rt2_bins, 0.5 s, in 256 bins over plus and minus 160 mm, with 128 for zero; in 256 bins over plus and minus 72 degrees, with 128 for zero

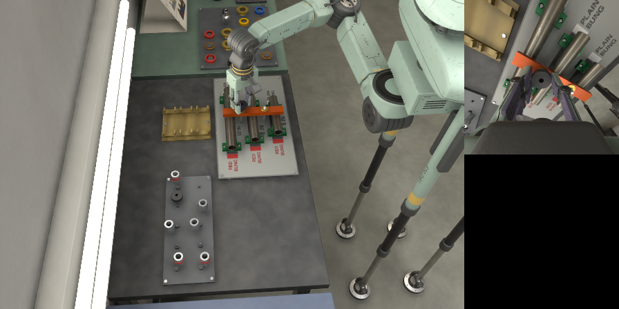R 629 -164 96, 1 0 -100, -87 -50 0, 34. Base. Camera 717 838 1165, -3 -60 -80, -100 6 -1

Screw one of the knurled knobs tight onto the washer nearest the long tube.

0 128 128 128 129 129 23 254 128 128 128
